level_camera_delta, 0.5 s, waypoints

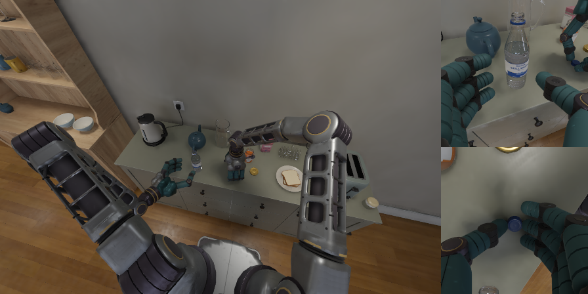R 92 1039 585, 0 100 -2, 12 -2 -99, 26, tips 0 -28 231, 37 24 233, 0 27 234, -37 24 233. L -224 938 554, 51 33 79, 84 0 -54, 82, tips 0 56 232, 37 -54 235, 0 -54 234, -37 -54 234. Camera 1928, 0 79 62, 100 0 0

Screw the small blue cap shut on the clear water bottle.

R499478499500500500485t500505499i500499500m500496499r500499500 L514507516500500500501t500500500i500500500m500500500r500499500
